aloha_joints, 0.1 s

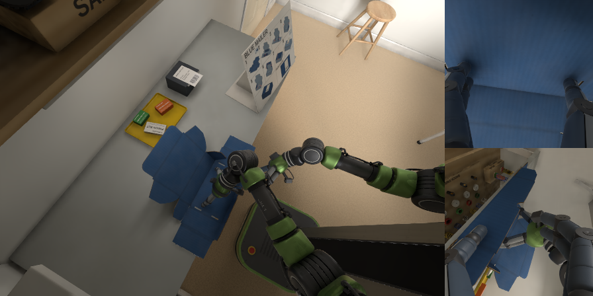R joints 0 -29 110 31 -49 -88, 385 -61 882, 48 84 -24, -26 40 88, 76, tips 0 -55 145, 12 38 146, -12 38 146. L joints -36 14 74 -39 -102 -47, 517 18 818, 30 0 -96, -8 100 -3, 126, tips 0 75 146, 12 -74 147, -12 -74 147. Torso joints 696. Base. Camera 470 178 1617, 10 -38 -92, -89 -45 9
[-0.626, 0.240, 1.295, -0.687, -1.779, -0.815, 1.00, 0.000, 0.075, 0.146, 0.012, -0.074, 0.147, -0.012, -0.074, 0.147, 0.001, -0.510, 1.912, 0.542, -0.861, -1.540, 0.60, 0.000, -0.055, 0.145, 0.012, 0.038, 0.146, -0.012, 0.038, 0.146, 0.696, 0.000, 0.000, 0.000]

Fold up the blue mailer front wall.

[-0.633, 0.246, 1.251, -0.696, -1.759, -0.799, 0.92, 0.000, 0.064, 0.150, 0.012, -0.058, 0.151, -0.012, -0.074, 0.147, 0.005, -0.524, 1.913, 0.550, -0.868, -1.544, 0.52, 0.000, -0.041, 0.145, 0.012, 0.038, 0.146, -0.012, 0.038, 0.146, 0.695, 0.000, 0.000, 0.000]
